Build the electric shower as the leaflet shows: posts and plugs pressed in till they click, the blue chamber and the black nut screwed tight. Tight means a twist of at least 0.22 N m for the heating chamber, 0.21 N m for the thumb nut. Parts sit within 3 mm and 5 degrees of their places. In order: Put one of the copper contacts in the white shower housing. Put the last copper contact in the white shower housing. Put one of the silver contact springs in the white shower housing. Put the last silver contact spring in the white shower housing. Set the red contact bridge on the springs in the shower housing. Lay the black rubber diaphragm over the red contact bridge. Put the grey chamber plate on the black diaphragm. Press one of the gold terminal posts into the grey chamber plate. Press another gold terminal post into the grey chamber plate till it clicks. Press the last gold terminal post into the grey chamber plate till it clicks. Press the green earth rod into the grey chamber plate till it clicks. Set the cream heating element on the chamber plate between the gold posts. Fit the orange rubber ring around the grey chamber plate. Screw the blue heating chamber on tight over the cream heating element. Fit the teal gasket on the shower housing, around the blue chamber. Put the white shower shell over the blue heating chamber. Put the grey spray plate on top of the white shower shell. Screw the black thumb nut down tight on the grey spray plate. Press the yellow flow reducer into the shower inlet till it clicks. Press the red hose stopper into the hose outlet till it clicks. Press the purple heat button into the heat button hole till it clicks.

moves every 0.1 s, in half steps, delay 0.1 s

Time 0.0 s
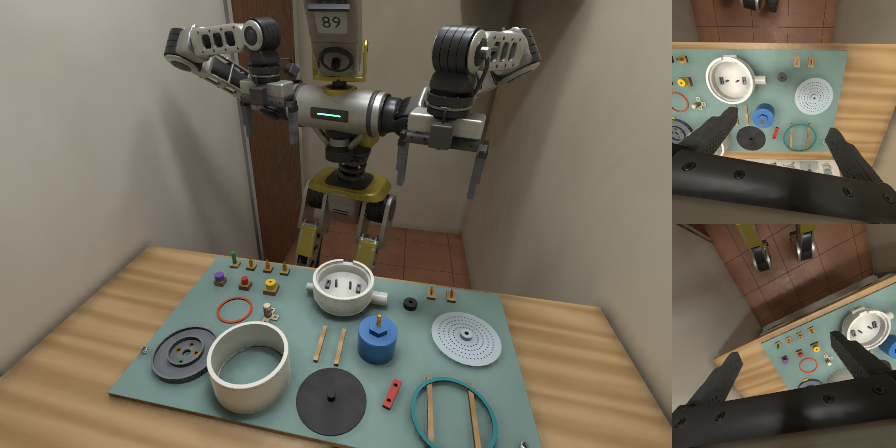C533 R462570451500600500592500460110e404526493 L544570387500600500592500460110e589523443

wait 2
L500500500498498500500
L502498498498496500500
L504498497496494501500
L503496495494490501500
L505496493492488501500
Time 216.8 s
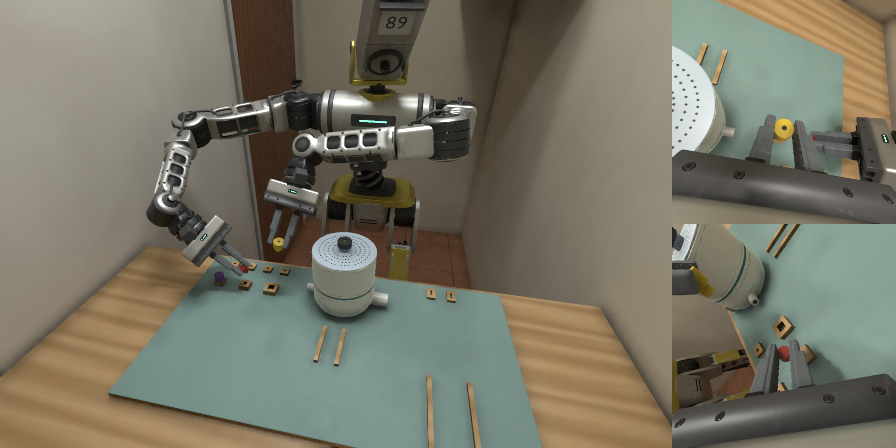C533 R449632405575564485441557443014e403573481 L472606400472578444404478516022e557555417

R500500500574562485500 L543442494527478513500
R500500500574562485500 L549452493527478513500
R500500500576564485500 L559464490527476513500
R502500500576564485500 L567474491527476513500
R502500500574564485500e501482494 L575486489527476513500
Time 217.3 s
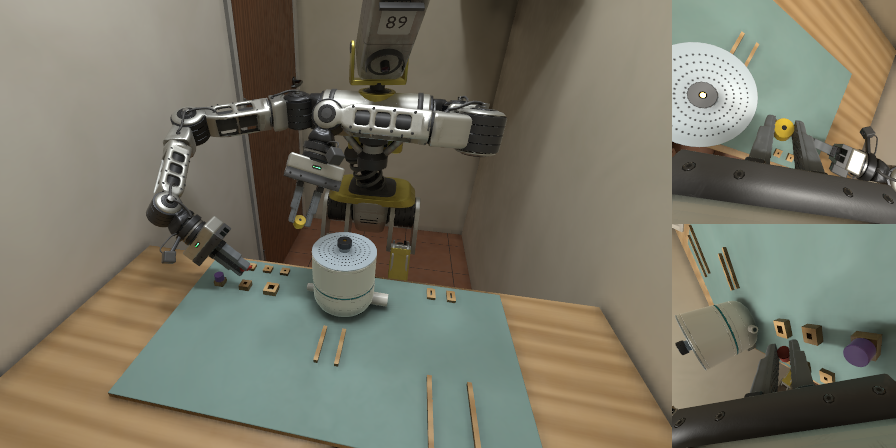C533 R449632405575564485439576520014e403571480 L484595398473586457406466491022e569552414

R500500500574564485500 L582494486527476513500
R500500500574562485500 L586500484527476513500
R502500500570560487500 L586500486527476513500
R508502499549542493500 L586502486527476511500
R518504500526524499500 L586502486527478511500
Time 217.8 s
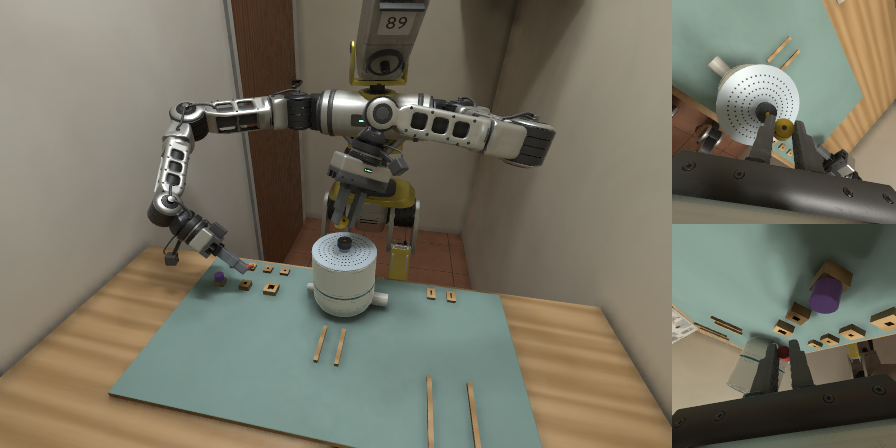C533 R450632405575564485479545587014e403567479 L506593395469591473416461462022e592557413

R530510501518518502500 L582506486527478513500e582518520
R542512500520520504500 L578510488527476513500
R548514499524522504500 L571518489527476513500
R550514499526524505500 L563528490527476513500
R550516499525526507500 L553542493527476513500
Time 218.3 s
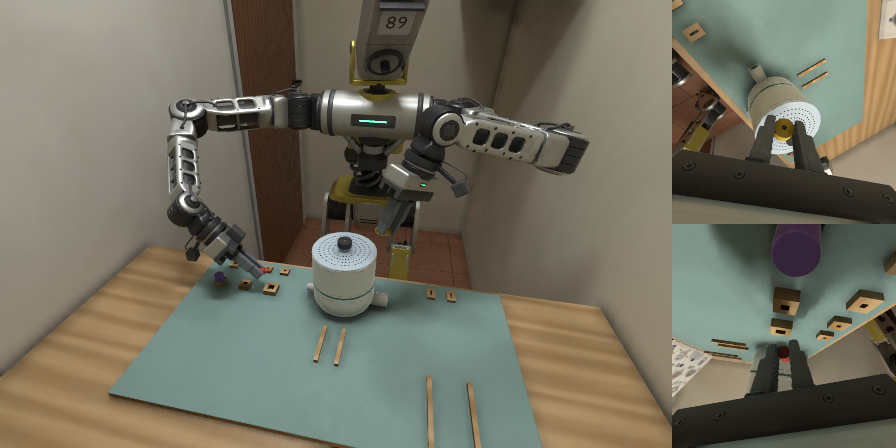C533 R460635405570569485496526597014e404564476 L527596391462592489432464436022e613563418

R550516499525526507500e513488475 L545552494527478513500
R544518500526524505500e513500475 L537564496527478513500
R538518500524522502500e512500477 L528574497527476513500
R524518500518518502500e510500483 L522582498527476513500
R510516501512512503500 L520584498527476513500
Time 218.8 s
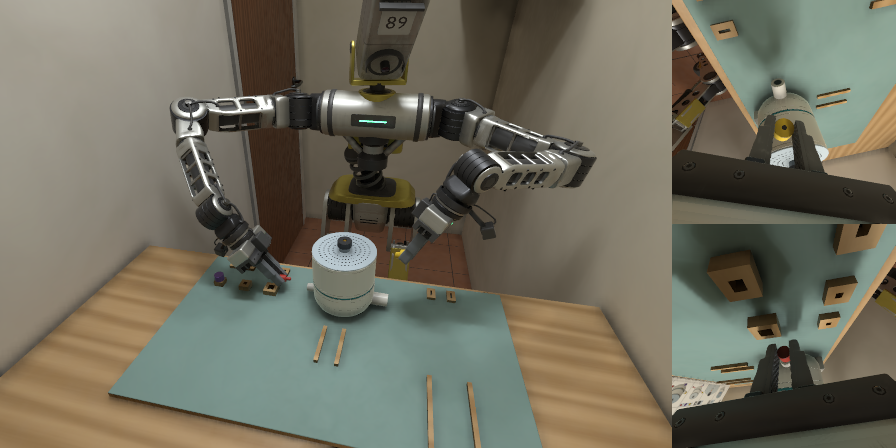C533 R472640405564576486518502598014e408563469 L538615390451587503454477414022e626575426

R502510500 L518584498527476513500
L518584498527478513500
L518582498525478513500
L516574498523478512500
L512556497517484508500
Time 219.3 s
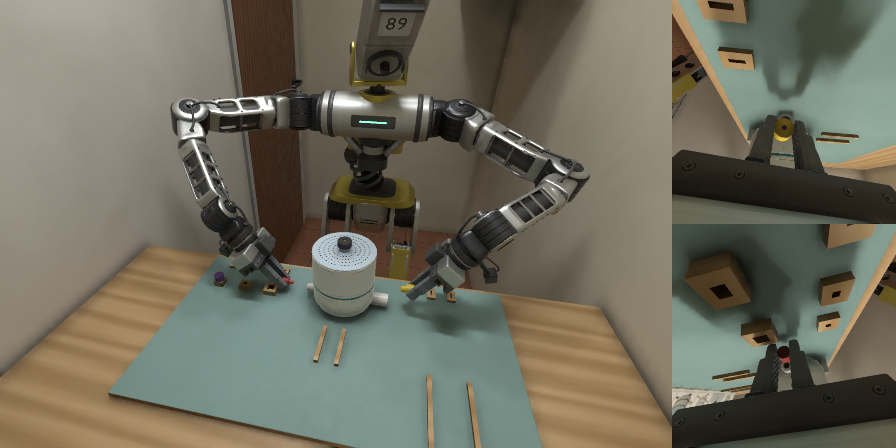C533 R472641405563577487520501598014e409562468 L543637390440579512475495403022e629586431

L508536499512490505500
L504518498
L502506500502498500500
hold
hold
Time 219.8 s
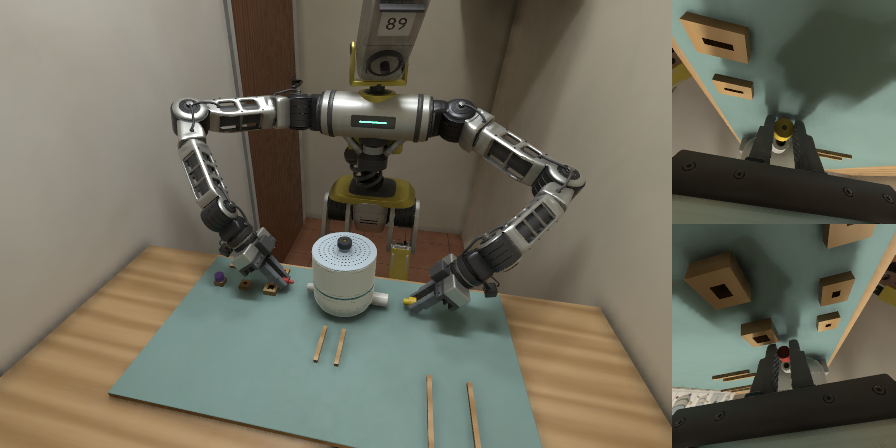C533 R472641405563577487520501598014e409562468 L544642389437577513480500402022e629588432

hold
hold
R511500495 L488500501
R523500488 L474500499
R530500485 L466500499
R532500485500502498500 L466500499
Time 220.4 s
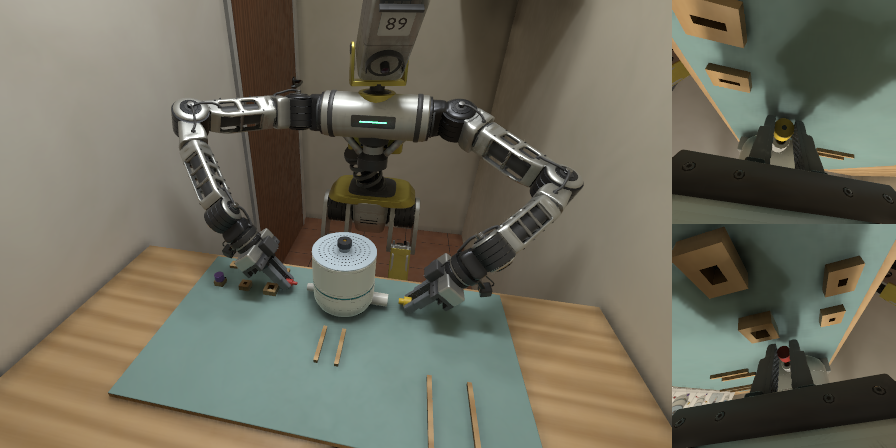C533 R475641403563577487520500598014e410562466 L540642389437577513479500402022e627589431

R527500491 L474500501
R519502496 L482500502
R508500497
L496500502
R500500500
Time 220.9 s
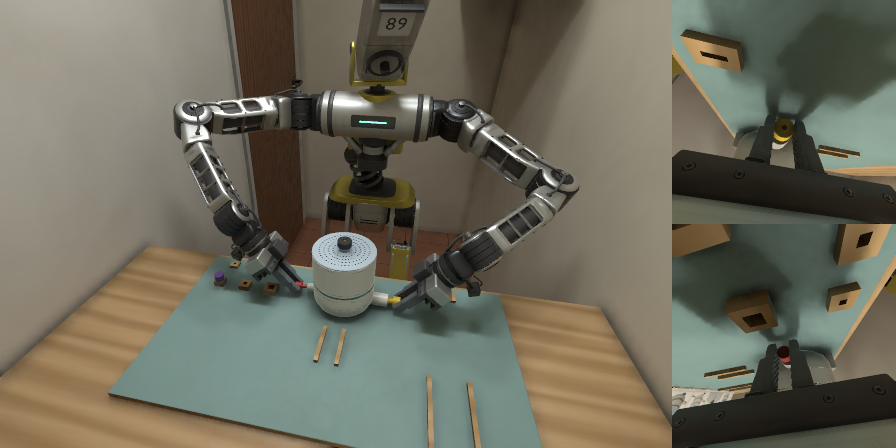C533 R480641401563576486521500598014e413562462 L535642389437577513480500402022e624590429

hold
hold
R504500500 L496500502
R510500499502498502500 L492500501500500502500
R514500497 L488500503
R515500495500500500500 L486500503
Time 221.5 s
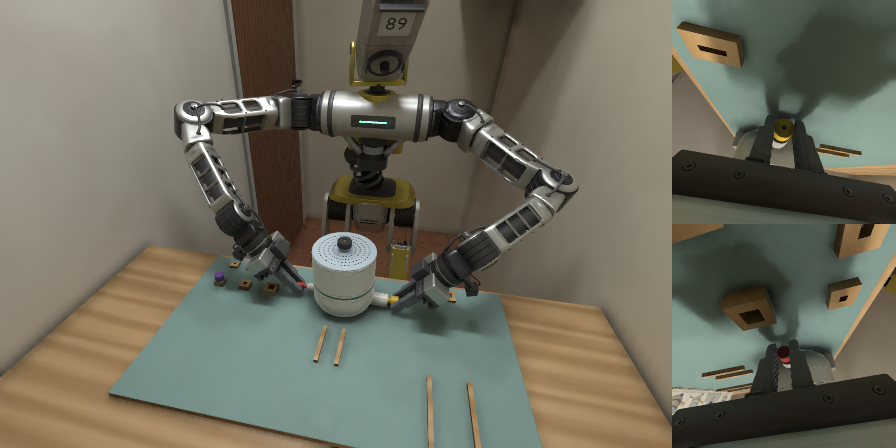C533 R481641401563577487520500598014e413562461 L534642390437576513479500402022e623590429

R517500496 L483500504
R516500498 L481500504
R522500496 L477500506
R527500495 L473500505
L473500505
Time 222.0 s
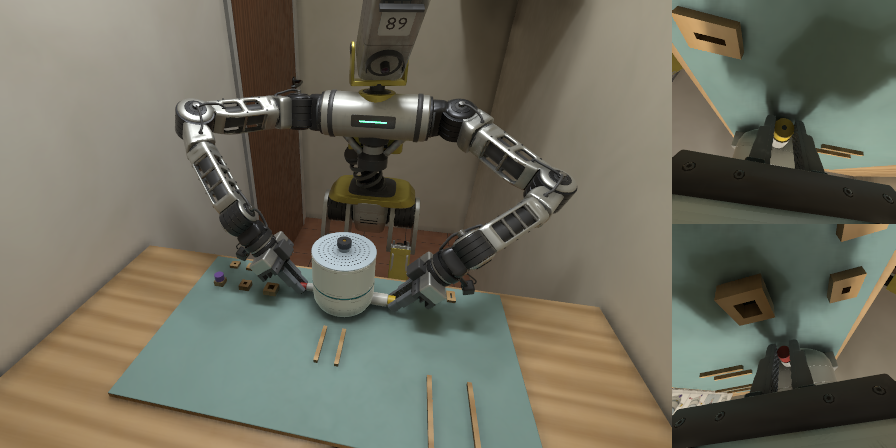C533 R483641401562578487521500598014e415561460 L532642390438577513480500402022e622590428

hold
R516500498 L481500504
R508500499 L490500503e498496498
R502500500 L496500502
R496500502 L502500500
R494500501 L504500500
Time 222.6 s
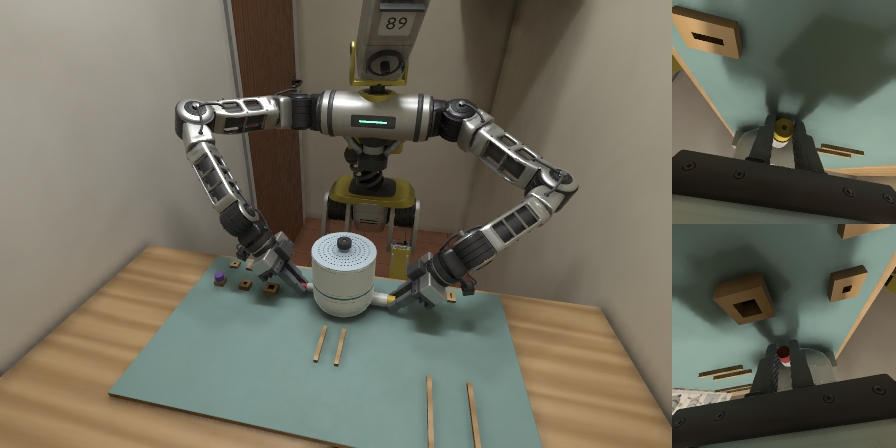C533 R483641401562577487520500598014e415561460 L532642390437577513480500402022e622589427

hold
hold
R496500502
R498500500500500500514 L502500500500500500514
R500500500
hold
